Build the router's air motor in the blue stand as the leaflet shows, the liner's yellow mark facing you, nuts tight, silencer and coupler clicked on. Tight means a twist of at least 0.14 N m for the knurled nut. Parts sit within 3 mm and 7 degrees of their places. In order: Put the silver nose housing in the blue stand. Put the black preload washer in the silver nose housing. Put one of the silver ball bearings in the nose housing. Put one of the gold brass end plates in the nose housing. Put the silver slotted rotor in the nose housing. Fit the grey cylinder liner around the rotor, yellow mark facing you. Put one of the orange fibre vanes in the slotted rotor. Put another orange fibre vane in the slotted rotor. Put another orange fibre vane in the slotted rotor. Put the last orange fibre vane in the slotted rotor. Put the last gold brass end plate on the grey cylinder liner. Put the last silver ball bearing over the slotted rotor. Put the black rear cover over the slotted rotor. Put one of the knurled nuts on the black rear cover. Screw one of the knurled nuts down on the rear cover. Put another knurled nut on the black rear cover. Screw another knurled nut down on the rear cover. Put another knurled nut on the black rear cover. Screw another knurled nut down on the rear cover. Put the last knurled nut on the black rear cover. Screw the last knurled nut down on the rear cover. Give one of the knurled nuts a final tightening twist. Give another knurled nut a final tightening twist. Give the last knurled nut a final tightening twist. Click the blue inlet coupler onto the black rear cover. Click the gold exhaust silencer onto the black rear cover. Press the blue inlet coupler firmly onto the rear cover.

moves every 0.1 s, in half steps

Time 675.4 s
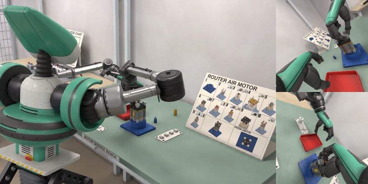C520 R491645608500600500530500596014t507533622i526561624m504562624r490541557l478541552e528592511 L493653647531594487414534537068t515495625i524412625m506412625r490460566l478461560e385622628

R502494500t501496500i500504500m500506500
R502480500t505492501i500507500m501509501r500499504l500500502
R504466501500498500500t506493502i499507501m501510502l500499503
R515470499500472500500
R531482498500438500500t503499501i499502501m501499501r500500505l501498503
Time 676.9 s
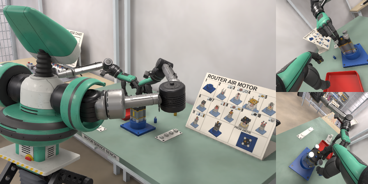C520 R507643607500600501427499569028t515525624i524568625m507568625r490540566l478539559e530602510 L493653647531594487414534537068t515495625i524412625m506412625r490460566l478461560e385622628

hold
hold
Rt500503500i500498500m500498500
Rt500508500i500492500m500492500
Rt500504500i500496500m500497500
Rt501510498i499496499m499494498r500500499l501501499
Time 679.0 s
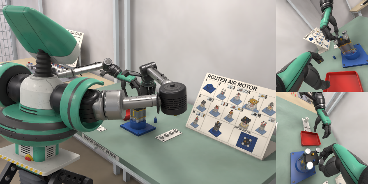C520 R507645607500600500511500599011t510535623i524559624m505562624r490541557l479541551e530600501 L493653647531594487414534537068t515495625i524412625m506412625r490460566l478461560e385622628

R500512502500600498500
R502512502498606500500t511530486m500484492r500502499
R504510501498600500500
R504510499500562498500t515530486m500482492
R504510499
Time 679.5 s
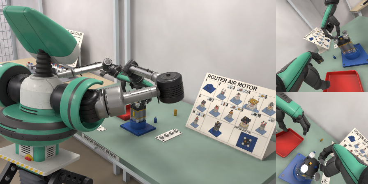C520 R507645607500600501575499566010t507535622i524557623m508563624r490543556l478542551e528595513 L493653647531594487414534537068t515495625i524412625m506412625r490460566l478461560e384622628

Rt517531486i497489496
R504510499498502500500
R502510498t513523492i498492497m497487495
R502506498t503507499i499497499m499496499
R502504498t500499500i500500499m500501500
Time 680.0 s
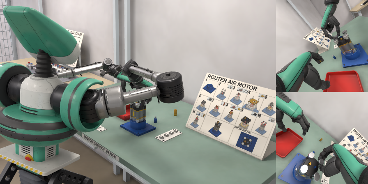C520 R507645607500600501576499565012t507534623i524558624m508563624r490543556l478542551e528595514 L493653647531594487414534537068t515495625i524412625m506412625r490460566l478461560e384622628

R504500499t500499500i500501500
R502498498t500499500i500502500m501502500
R500496498t500499500i500502500m501502500
R500490498t502494500i500506500m500505500r500499502l500499501
R500476498t505493501i500508501m499504501r500498504l500498504e496486499
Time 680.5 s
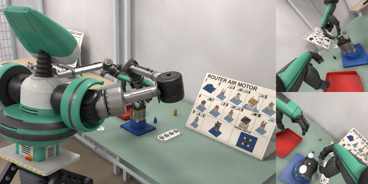C520 R507643607500600500576500565022t508529623i524564624m509567624r490543557l478541551e528594514 L493653647531594487414534537068t515495625i524412625m506412625r490460566l478461560e385622628

R498466498500490500500t506494501i499508501m498502501r500497505l501498506e498484487
R494474497498450502500t505497501i499503501r500499506l500500504e506504458
R489488492498412502500t503499501l500500502e509520432
R488496488500398502500m499500500r500501503l500500502
R488498488502394502500t502500500r500500502
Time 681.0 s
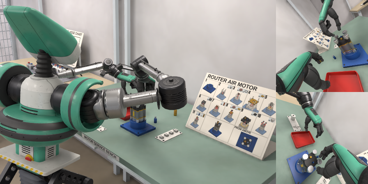C520 R505639605500600499522501598029t514524625i523569625m507568625r490541564l478540557e529596503 L493653647531594487414534537068t515495625i524412625m506412625r490460566l478461560e384622628

R490498490502396502500r500500502
R489498492502398502500l500500502
R489500492500396502500r500499501
R489500492499394504500
R487498491499392504500l501499501e500502555
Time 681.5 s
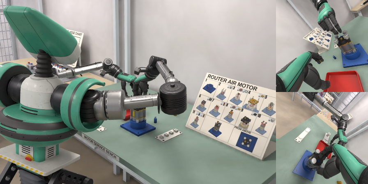C520 R502638603501600499431501572029t515524624i523568625m506568625r490540566l478540559e530601504 L493653647531594487414534537068t515495625i524412625m506412625r490460566l478461560e384622628

R488498489499392504500e496502573
R488498489500392502500e491502578
R487500491500392502500e485504589
R487496491498394502500e478498592
R490502490498402502500e475498585
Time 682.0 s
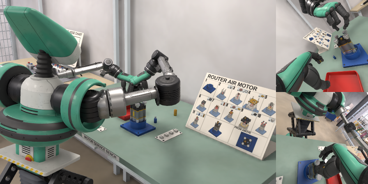C520 R499638600500600501402500481029t515524624i523568625m506568625r490540566l479539560e527601525 L493653647531594487414534537068t515495625i524412625m506412625r490460566l478461560e384623628

R493514495498438502500
R496528497498476500500
R500530498
R500520498
R500512500
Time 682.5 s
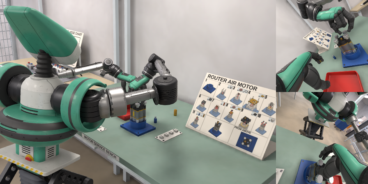C520 R498644600500600500407500463029t515524624i523568625m506568625r490540566l479539560e525603531 L494653647531594487414534537068t515495625i524412625m506412625r490460566l478461560e384622628

hold
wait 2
Rt500502500i500498500m500497500
Rt500508500i500493500m500491500
Rt500507500m500495500
Rt500509498i500496499m500496498r500500499l500500499
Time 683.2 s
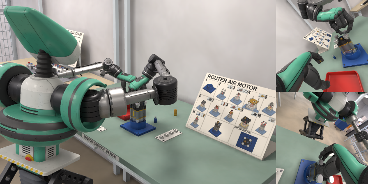C520 R498644600500600500407500463018t515530624i524563625m506562626r490540566l479539560e525603531 L493653647531594487414534537068t515495625i524412625m506412625r490460566l478461560e384622628

Rt502521493i499491497m499491495r500500497l500500497
Rt502525491i498490497m499489495l501500497
Ri498490497r500500497
Rt503524490m500489495r500500497l501501497
Rt503526489i499489496m500488495
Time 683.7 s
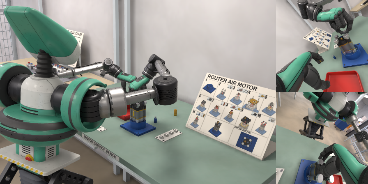C520 R499644600500600500407500463013t515533624i523561625m506561624r490540562l479539556e525603531 L494653647531594487414534537068t515495625i524412625m506412625r490460566l478461560e384622628

Rt504529487i499487495m500486494r500500497
Rt504531485i498486494m499485493r500500497l500500498
R496504497l500500498
R496508497500506500500r500501498l500500498
R498510498500542500500l500501498
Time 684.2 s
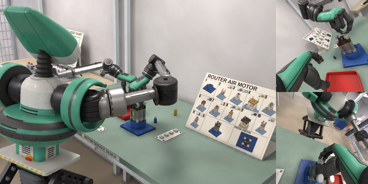C520 R498645600500600500405500469012t516533623i523560624m505560624r490540558l479540552e525604530 L493653647531594487414534537068t515495625i524412625m506412625r490460566l478461560e384622628

R498512500500578500500e522500429
R500512500500594500500t503531486r499501499
R500510498500598498500
R498510500500600498500
R500510500500600500500t503531486m501487494r500501499l500501499
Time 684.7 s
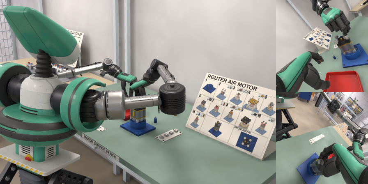C520 R499644600501600500416501554012t515533623i523560624m505560624r490541557l478541551e530604509 L493653647531594487414534537068t515495625i524412625m506412625r490460566l478461560e385622628

R500512500500600500500e501492423
R500512502500594500500
R500510502502558500500
R502510502502522500500
hold
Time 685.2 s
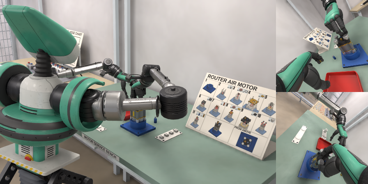C520 R498644599500600501455499589012t512533623i523559623m507562624r490542556l478542551e530602497 L493653647531594487414534537068t515495625i524412625m506412625r490460566l478461560e385622628

R502510502
R502510502498500500500t506524491i498491497m499488495r500501500
R502506502t502508498i499497499m499496499
R502504502t500499500i500501500m500501500r500499500
R502502502t500499500i500501500m500501500r500499500
R502498500t500499500i500502500m501502500
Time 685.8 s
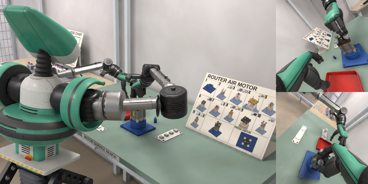C520 R498644600500600500455500589017t512530624i524561624m507563624r490542556l478542550e530602497 L493653647531594487414534537068t515495625i524412625m506412625r490460566l478461560e385622628

R502496500t500499500i500502500m500502500
R502492500t501495500i500506500m500505500r500500501l500499501
R500478500t502494500i500508501r500498503l500499503
R500466502500494500500t503496500i500507501r500499506l501497504
R501472515500464500500i500503501m499501501r500499504l501498506
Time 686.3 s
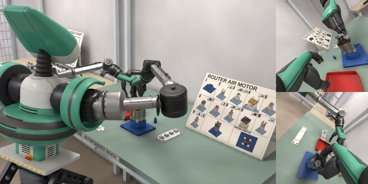C520 R499639600500600500450500587029t514525624i524569625m507569625r490540560l478539554e530601498 L493653647531594487414534537068t515495625i524412625m506412625r490460566l478461560e385622628

R503486529498432500500t501500501i500500501r500500503l500499503
R503496537498418502500r500500502l500500502e497494591
R503498539500416502500r500500502l500500502
R503498539500416500500r500500502
R501498537500414500500r500500502
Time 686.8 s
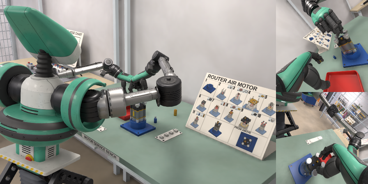C520 R499638610500600500404500528029t514525625i524569626m506569625r490540564l478539558e528601522 L494653647531594487413534537068t515495625i524412625m506412625r490460566l478461560e384622628

R501498535500414500500r500500502l501500502
R504502533500422500500r500500502e449494604
R502516523500452500500
R500528508500482498500
R502530498t501500500
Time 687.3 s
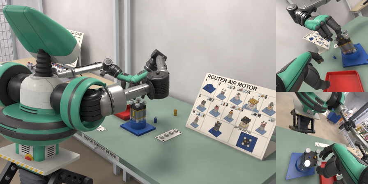C520 R499642616500600500402500481029t514525625i524569626m506569625r490540566l479539560e519602543 L493653647531594487414534537068t515495625i524412625m506412625r490460566l478461560e385622628

R503520496
R500512498
hold
hold
hold
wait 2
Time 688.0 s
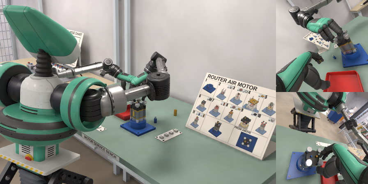C520 R500644616500600500402500481029t515525625i524569626m506569625r490540566l479539560e519603542 L493653647531594487414534537068t515495625i524412625m506412625r490460566l478461560e385622628

Rt500507500i500493500m500494500
Rt500511500i500489500m500489500
Rt500509498i499495499m500496499r500500499l500500499
Rt500500499i500497500m500498500r499500500l500501500
Rt500508497i499495498m500495498
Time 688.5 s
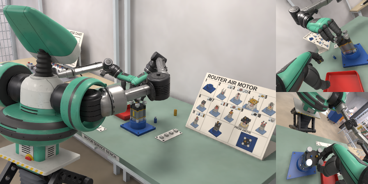C520 R500644616500600500402500481017t515530624i524562626m506563625r490540566l479539559e519603542 L494653647531594487414534537068t515495625i524412625m506412625r490460566l478461560e385622628

Rt502521494i499488497m499488496r500501498l500500498
Rt504533486i497483493m499483492r500500497l500500497
Rt505536483i497482492m499483491
Rt504535484i497483493r500500497l501501497
Rt504533485m499484492r500500497
